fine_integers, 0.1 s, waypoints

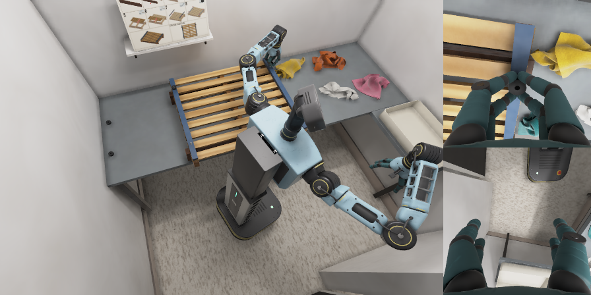R 362 -349 315, 0 0 -100, 0 100 0, 112, tips 19 -66 131, 19 66 131, -19 66 131, -19 -66 131. L 484 581 171, 0 0 -100, 99 -12 0, 0, tips 19 8 130, 19 -8 130, -19 -8 130, -19 8 130. Base. Camera -455 -266 1245, 26 39 -88, 85 -53 2
36236,-34893,31540,3,31382,21,11170,1858,-6586,13115,1857,6572,13120,-1857,6571,13120,-1857,-6570,13121,48363,58104,17095,23491,20854,-30,0,1870,803,13015,1857,-776,13018,-1857,-760,13036,-1857,774,13027,0,0,0

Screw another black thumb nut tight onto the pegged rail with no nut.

36255,-34960,31517,4,31427,-2,11170,1858,-6583,13117,1857,6567,13123,-1857,6567,13122,-1857,-6567,13123,48341,58145,16310,23474,20833,33,0,1885,872,13033,1857,-837,13031,-1857,-836,13052,-1857,674,13029,12,-24,-4
